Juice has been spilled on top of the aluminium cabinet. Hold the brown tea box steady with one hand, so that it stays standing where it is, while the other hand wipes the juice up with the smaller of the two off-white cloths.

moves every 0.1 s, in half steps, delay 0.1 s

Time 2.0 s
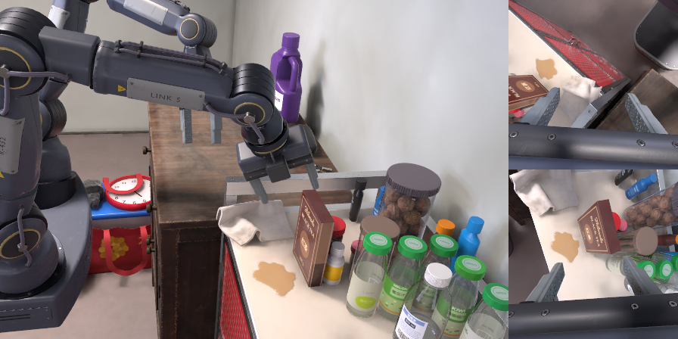C531 R530623439535590526592462508080e431560420 L485634491512592463439536570089e411565551

R549526542468492501500 L550552456544528475500
R540520534475494501500 L553554459545528477491
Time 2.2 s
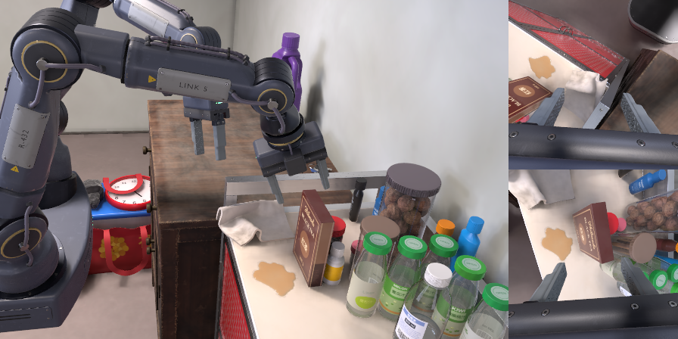C531 R536627444534593515592464515074e438563429 L491640486518596477450529582077e418566544

R528514524481496501500 L550550462543526478500
R517510517487496498500 L548546463539524477495
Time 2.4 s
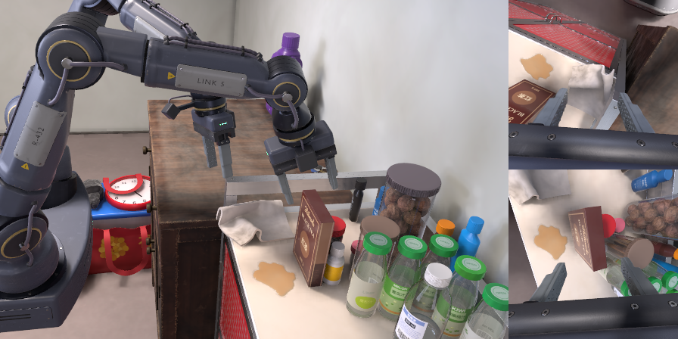C531 R539628447533594509592466519074e442565434 L497645482524597491460518590068e425568536

R507504508493498498500 L540538470534520481500
R501500504 L534532477529516485500
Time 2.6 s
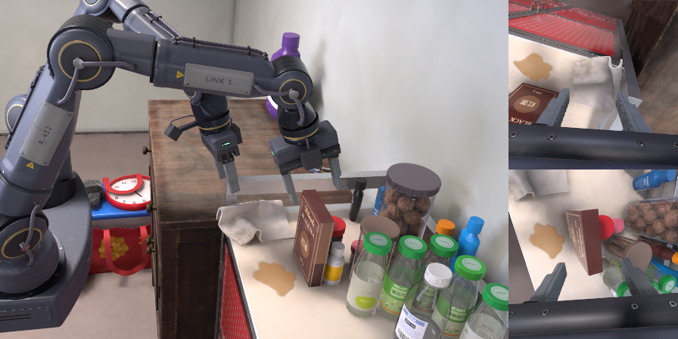C531 R540629448534594506591466521074e443565436 L502650478530595501469509595063e429570528

L524522485519512489500
L514516491512508491500
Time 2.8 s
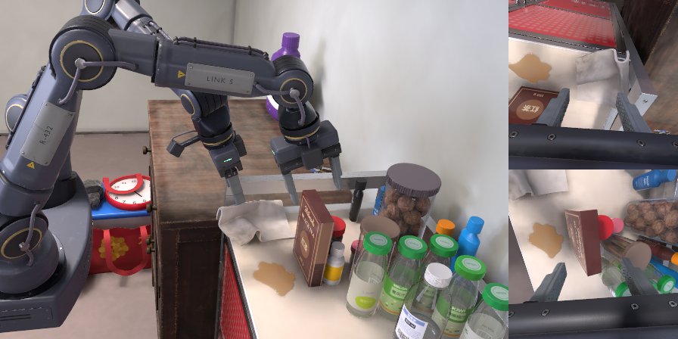C531 R541629448534594506592466521074e443566436 L505652476534594507473502596063e431571523

L507508495507504495500
L502502499504502499497
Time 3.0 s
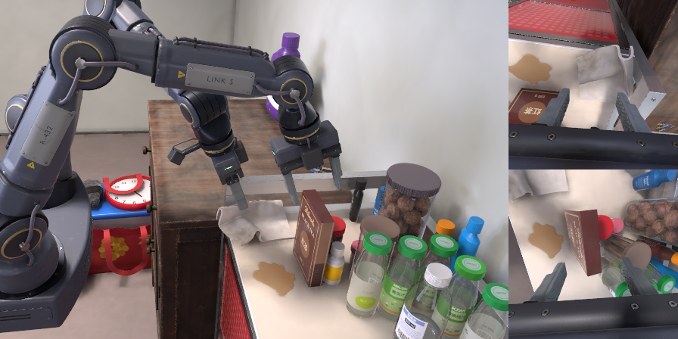C531 R541629448534594506591466521074e443565436 L506653475536593509475500597063e432572522

hold
hold
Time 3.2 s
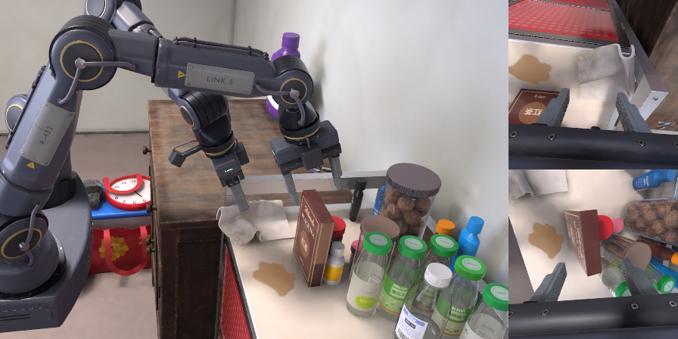C531 R541629448534594506591466521074e443565436 L506653475536593510476499597063e432572521

hold
hold
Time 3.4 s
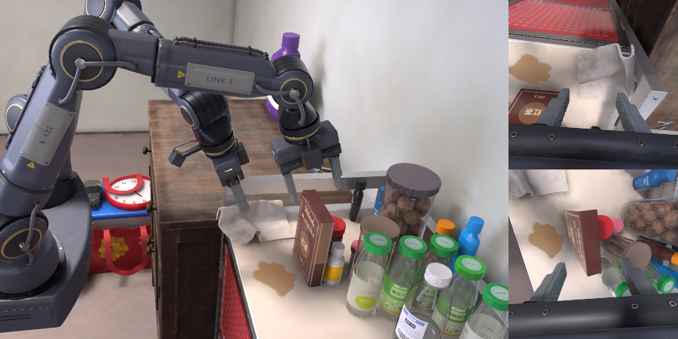C531 R541629448534594506591466521074e443565436 L506653475536593510476499597060e432572521

hold
hold
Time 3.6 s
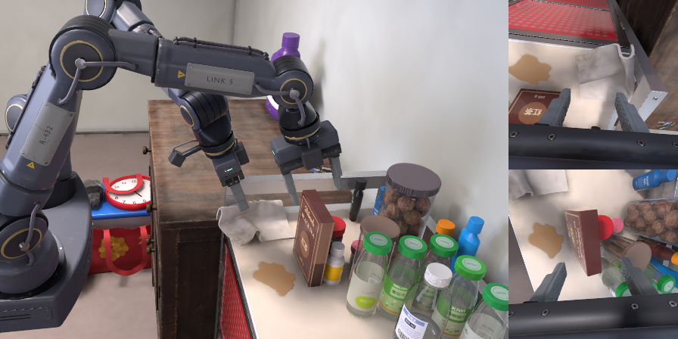C531 R541629448534594506592466521074e443565436 L506653475536593510476500597060e432572521

hold
hold
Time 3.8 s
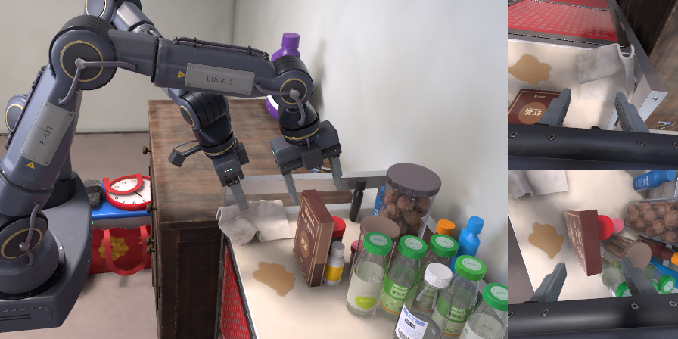C531 R541629448534594506592466521074e443565436 L506653475536593510475500597060e432572521

R496496501 L494498502
R494496502
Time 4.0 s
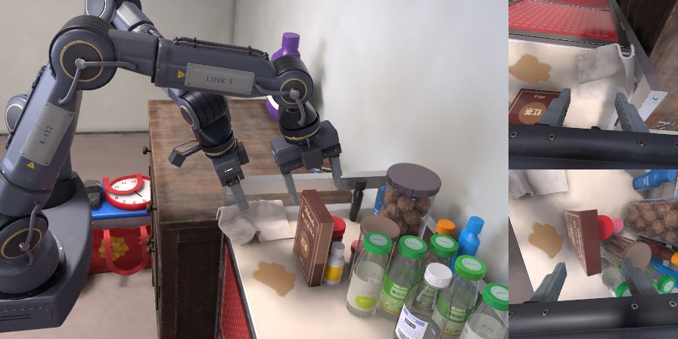C531 R541629448534594506592466521074e443565436 L506653476536593510475500597060e432572521

hold
hold
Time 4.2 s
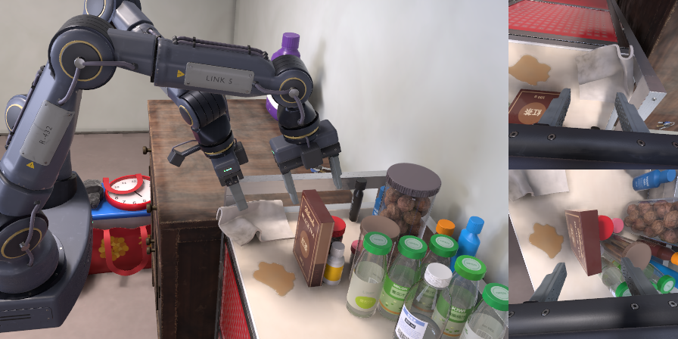C531 R540629448534594506591466521074e442565436 L506653476536593510475500597060e432572522

R498500501500500500497
R501504502500500500497 L501506504
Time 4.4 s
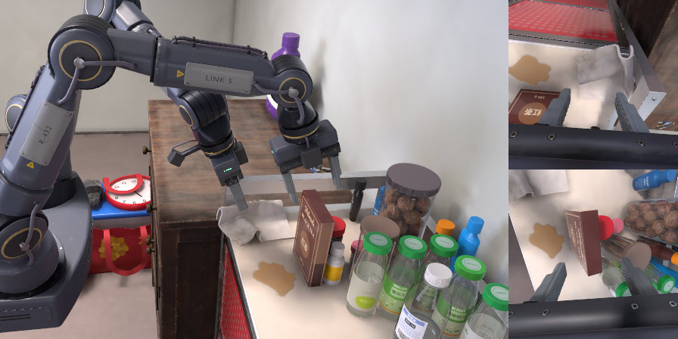C531 R540629448534594506592466521074e442565436 L506653476536593510475500597060e432572522

R503512501 L508518504500500500497
R504524501 L515538505
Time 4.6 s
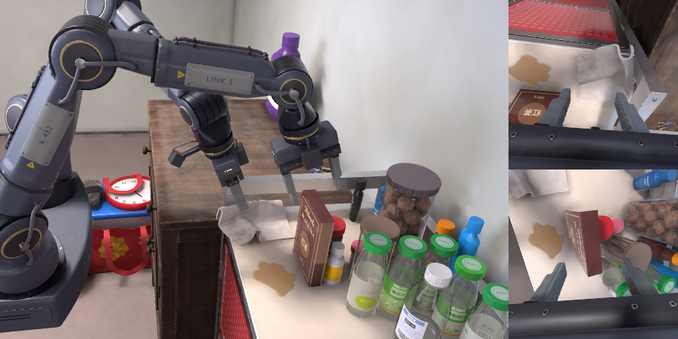C531 R541630448534594506592466521074e443566436 L506655476536593509476500597060e433572521

R506534500 L521552505
R509534501500500500497 L524558506
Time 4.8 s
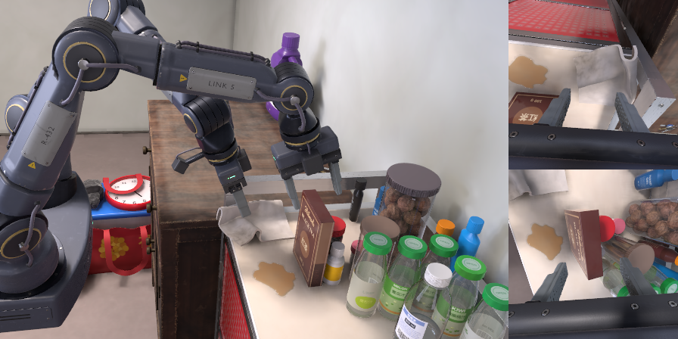C531 R542634448534594506592466521071e444566437 L509661476536593510475499597057e436575520

R509530501 L522558507499500498497
R507526502500500500497 L519552506
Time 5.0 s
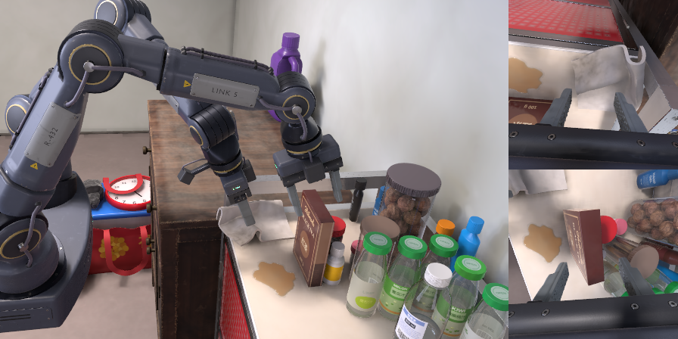C531 R543638448533594506592466521068e446568437 L512667477536593510475500597054e439577519

R503520503 L515542505500500500497
R501514504499500498497 L510534505e522522501
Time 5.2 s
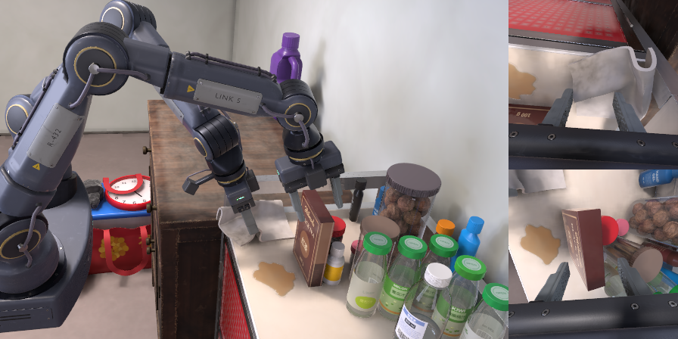C531 R544640448533594506592466521065e447568438 L514672477536593510475499597051e441580518

R501508502 L506528504500500500497
R500502500500500500497 L503518501499500498500
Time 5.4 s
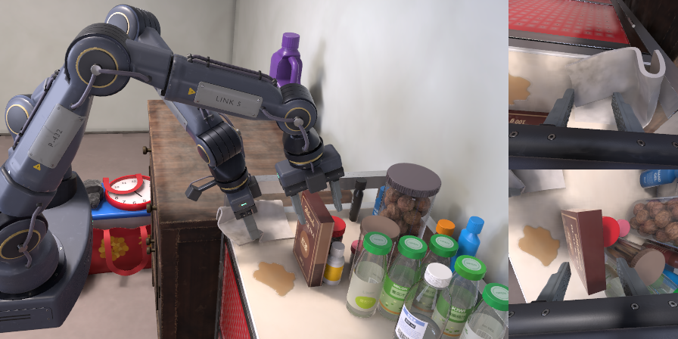C531 R544641448534594506591466521062e448569438 L515676478536593510475499597048e443582518

R498498501 L501510502499500498497
R498498501500500500497 L500504500
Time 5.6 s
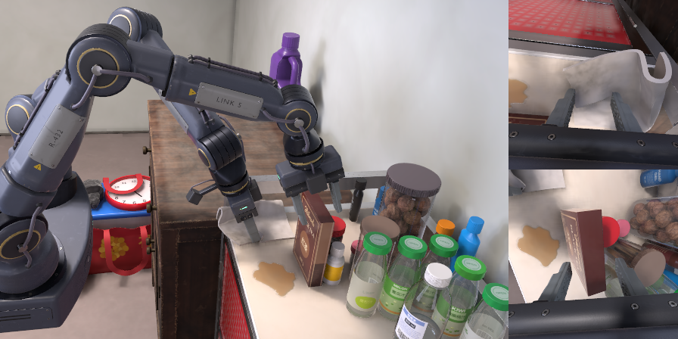C531 R544642448534594506592466521059e448569438 L515677478537593510475500597045e443582517

hold
R498498501500500500497
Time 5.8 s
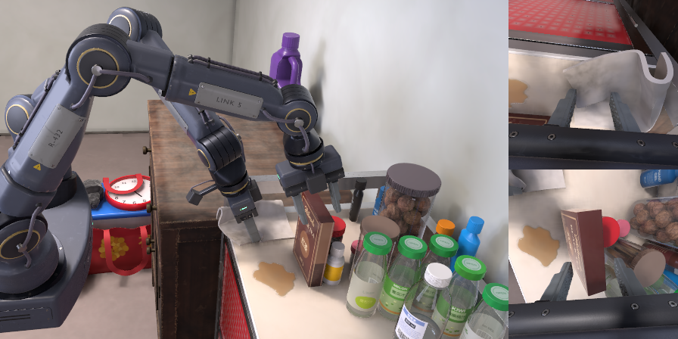C531 R544642448534594506592466521056e448569438 L515677478537593510475500597045e443582517

hold
R496498501500500500497
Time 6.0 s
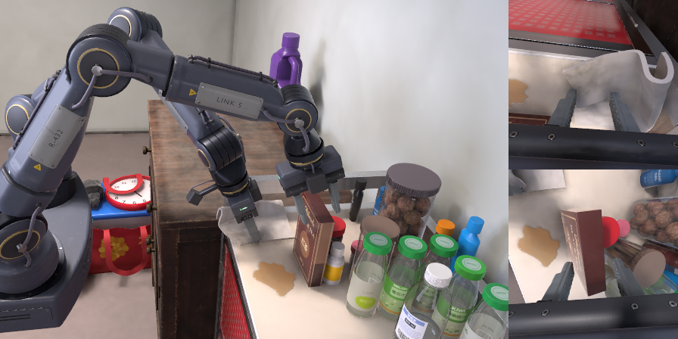C531 R544642448534594506592466521053e448569438 L515677478537593510475500597045e443582517

hold
R498498501500500500497
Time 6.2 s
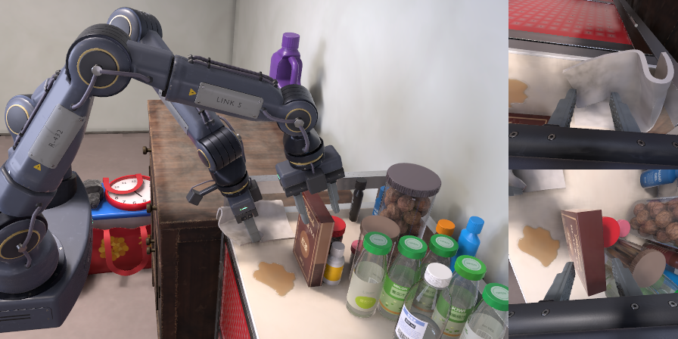C531 R544642449534594506592466521050e448569438 L515677478537593510475500597045e443582517

hold
R498498501500500500497
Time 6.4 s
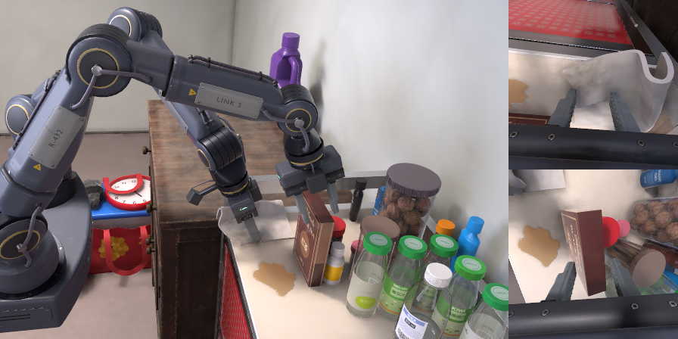C531 R544641448534594506592466521047e448569438 L515677478537593509475500597045e443582517

hold
R498498501499500498497
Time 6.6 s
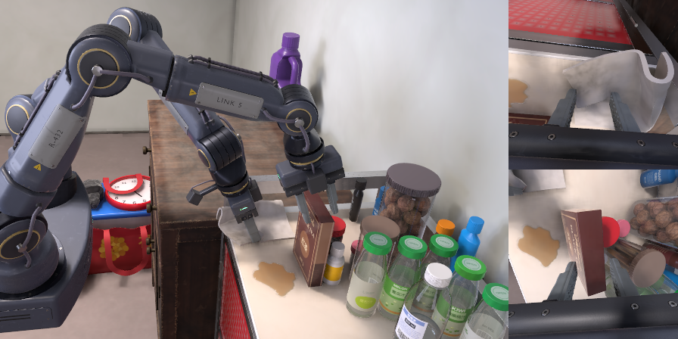C531 R544641448533594506592466521044e448569438 L515677478537593509475500597045e443582517

hold
R498498501500500500497
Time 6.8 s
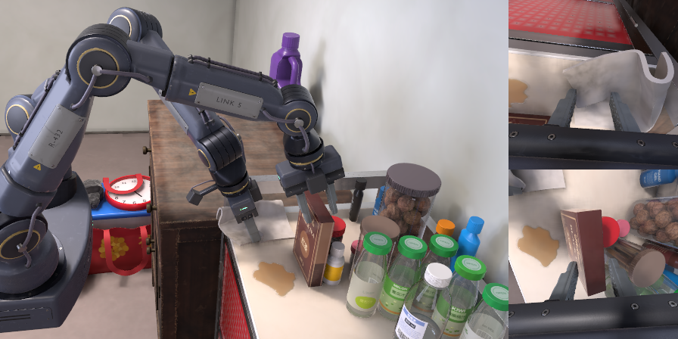C531 R544642448534594506591465521041e448569438 L515677478537593509475500597045e443582517

hold
R496500501500500500497
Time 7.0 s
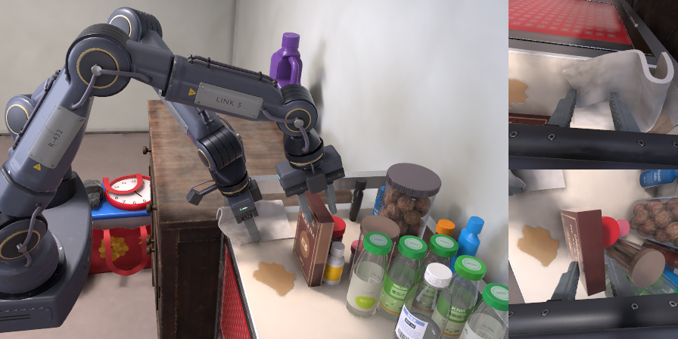C531 R544641448534594506591466521038e448569438 L515677478537593509475500597045e443582517

R496498501
R498498501500500500497
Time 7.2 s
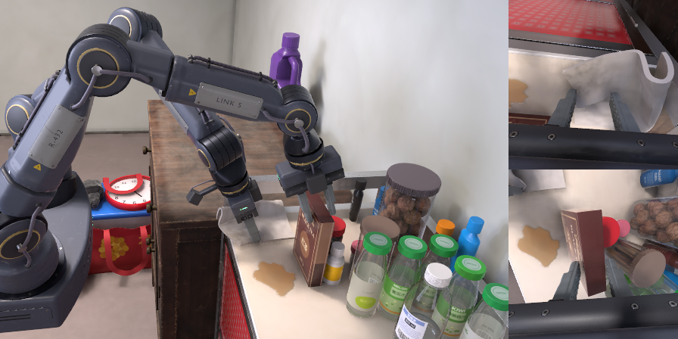C531 R544642448534594506591466521035e448569438 L515677478537593509475500597045e443582517

hold
R498498501500500500497 L499502503500500500490
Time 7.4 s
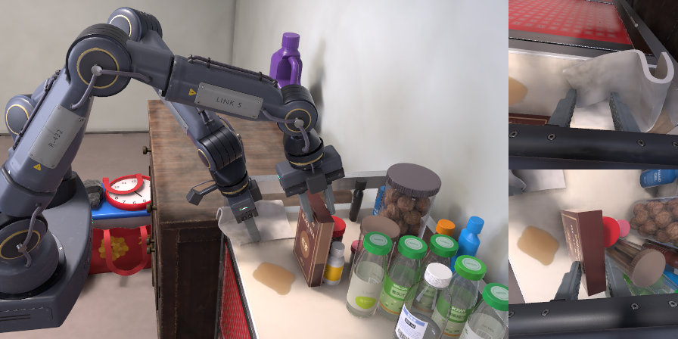C531 R544642448534594506592466521033e448569438 L515677478537593509475500597045e443582517

L499502503500500500490
R498498501500500500497 L498502501500500500490
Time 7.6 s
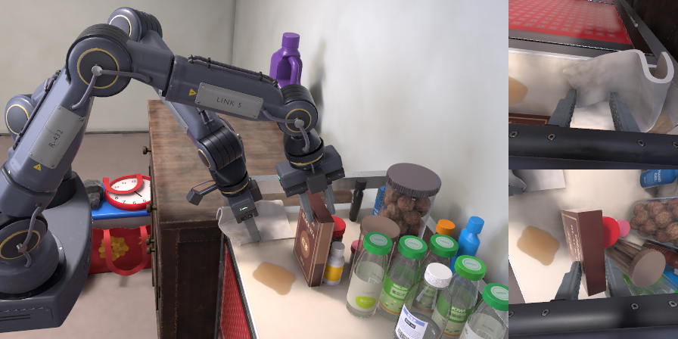C531 R544642448534594506592466521032e448569438 L515677478537593509475500597044e443582517

R498498501500500500497
R496498501500500500497 L496502501501500502490
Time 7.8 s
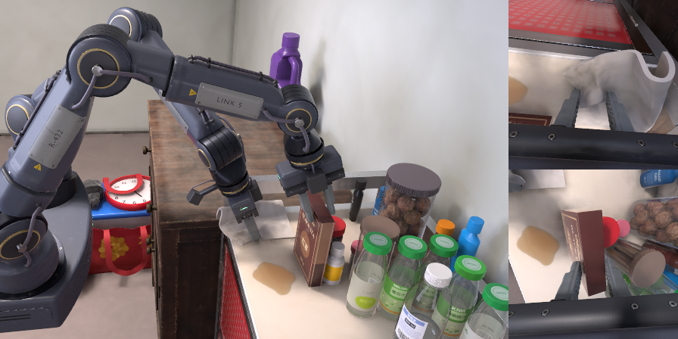C531 R544641448534594506592466521032e448569438 L515677478537593509475500597035e443582517

R496498501500500500497 L496502501501500502490
R498498501500500500497
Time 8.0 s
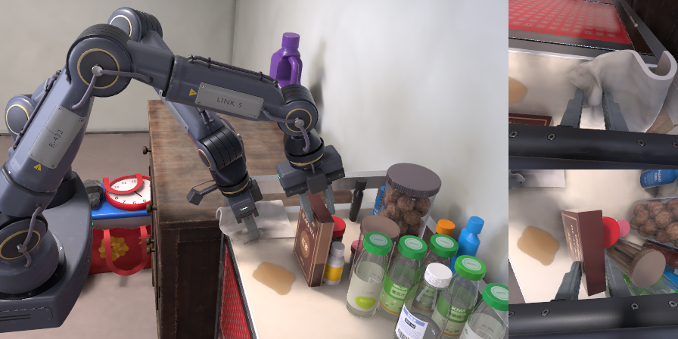C531 R544642448533594506592466521032e448569438 L515677478536593510475500597026e443582517

R498498501499500498497
R498498501499500498497 L496502501500500500490
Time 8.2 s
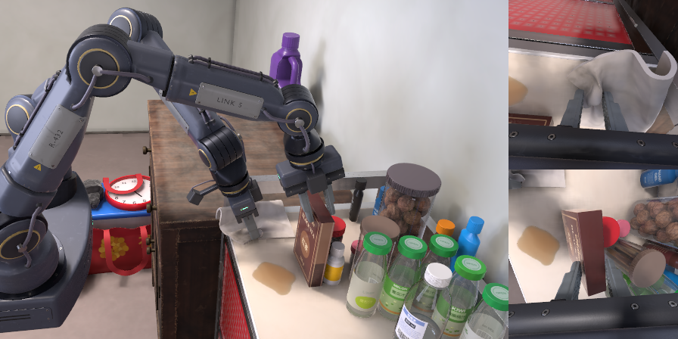C531 R544641448534594506592466521032e448569438 L515677478536593510475500597026e443582517

R498498501500500500497 L496502501500500500490
R498498501500500500497 L498502501500500500503
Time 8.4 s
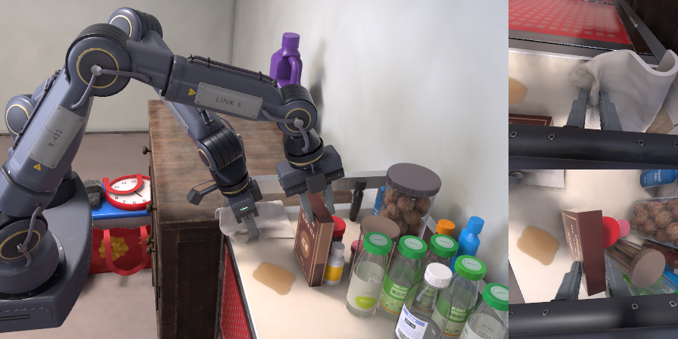C531 R544641448534594506592466521032e448569438 L515677478536593510475500597016e443582517

R498498501500500500497 L498502501500500500492
R496498501500500500497 L496502501500500500492
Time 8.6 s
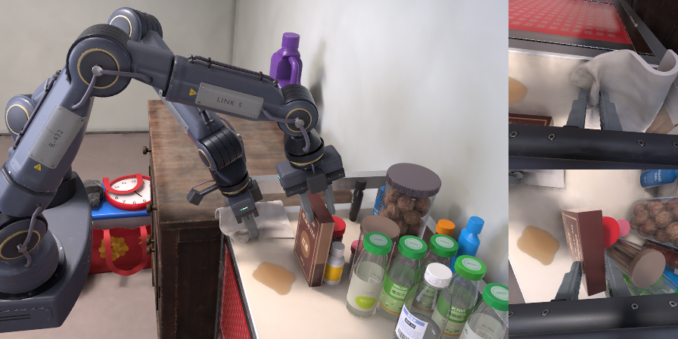C531 R544641448534594506592466521032e448569438 L515677478536593510475500597018e443582517

R498498501500500500497 L496502501500500500491
R498498501500500500497
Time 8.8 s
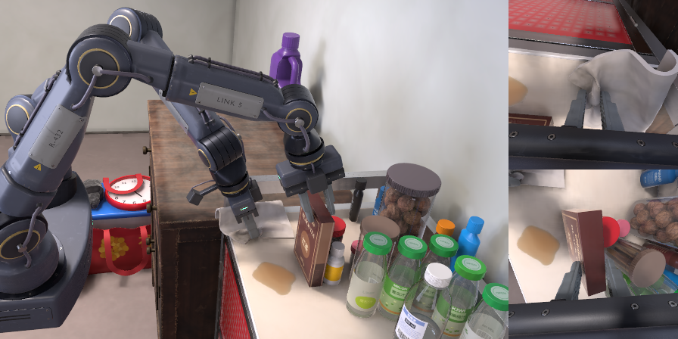C531 R544641448533594506592466521032e448569438 L515677478537593510475500597014e443582517

R498498501499500498497
R496498501499500498497
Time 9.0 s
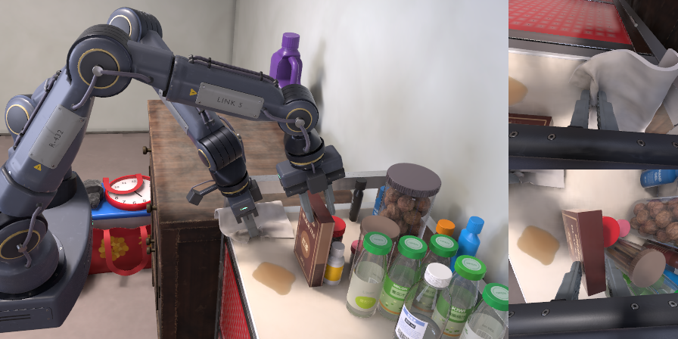C531 R544641448534594506592466522032e448569438 L515677478537593510475500597010e443582517

R496500501500500500497 L498502501500500500495
R498500501500500500497 L498502501500500500495
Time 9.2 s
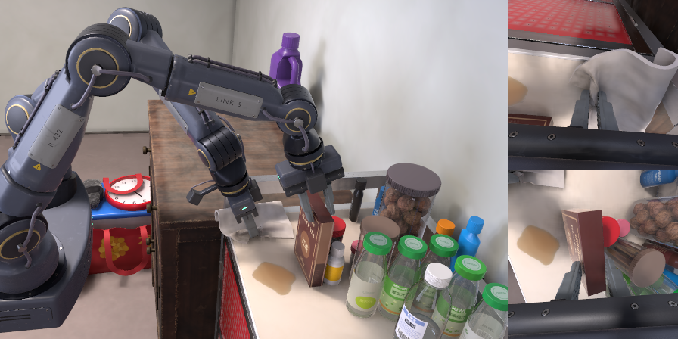C531 R544641448534594506591466521032e448569438 L515677478537593510475500597010e443582517

R498500501500500500497 L498502501498500501495
R498500501500500500497
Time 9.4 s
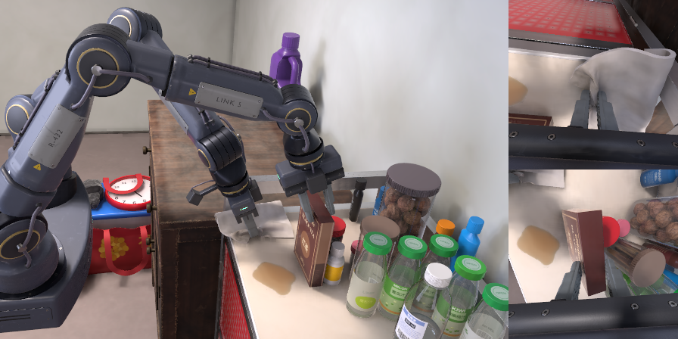C531 R544641448534594506591466521032e448569438 L515677478537593509475500597008e443582517

R498500501500500500497
R498500501500500500497
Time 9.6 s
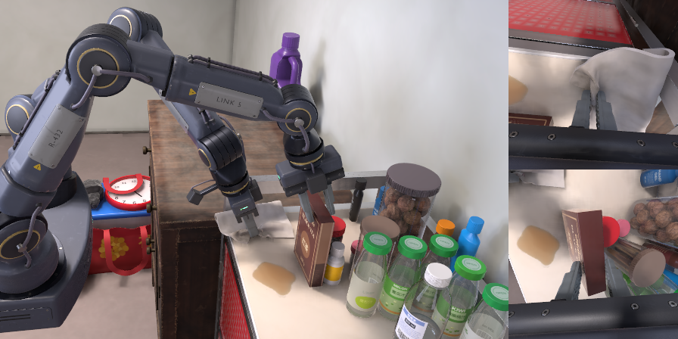C531 R544641448534594506592466521032e448569438 L515677478536593509475500597008e443582518

R498500501500500500497
R498500501500500500497
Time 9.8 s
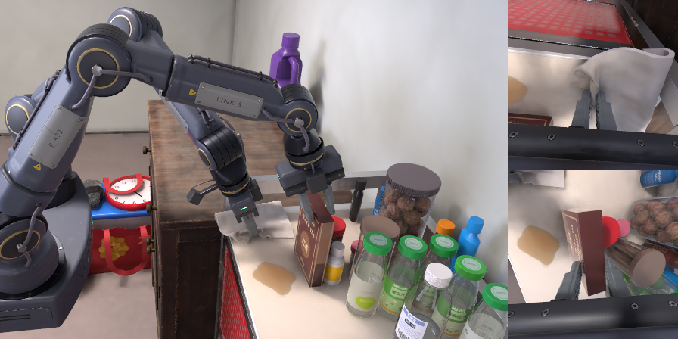C531 R544641448534594506592466522032e448569438 L515677478536593509475500597008e443582518

R498500501500500500497
R498500501500500500497
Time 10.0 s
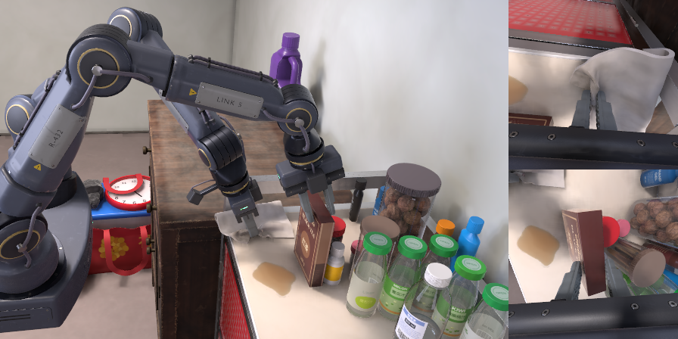C531 R544641448533594506592466522032e448569438 L515677478536593509475500597008e443582518

hold
R496500501500500500497 L497498499
